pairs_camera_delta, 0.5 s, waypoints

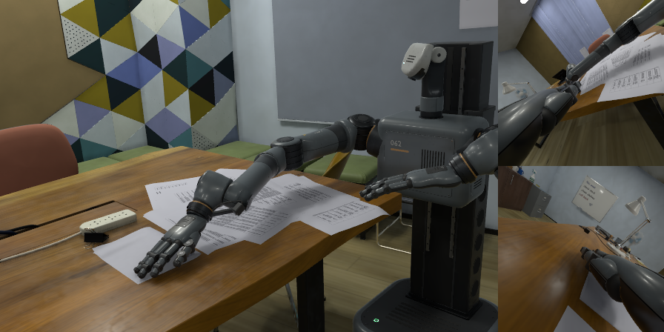R -150 246 1067, -5 100 3, -64 -1 -77, 28, tips 58 103 74, 33 142 96, 6 153 102, -22 143 99. L 347 104 1033, -24 90 37, 94 30 -14, 28, tips 57 -103 74, 33 -142 97, 6 -153 101, -22 -144 96. Camera 1258, -7 -96 -29

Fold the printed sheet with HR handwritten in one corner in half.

R: position x=+8 y=+6 z=+7 rotation rx=+0.1 ry=+1.9 rz=+0.7 grip=-1 thumb thumb_x=+0 thumb_y=+0 thumb_z=+0 index index_x=+0 index_y=+0 index_z=+1 ring ring_x=+0 ring_y=+3 ring_z=-5 | L: position x=-1 y=+0 z=+0 grip=-1 thumb thumb_x=+1 thumb_y=+0 thumb_z=+0 index index_x=+0 index_y=+0 index_z=+0 middle middle_x=+0 middle_y=+0 middle_z=+0 ring ring_x=+0 ring_y=+0 ring_z=+0
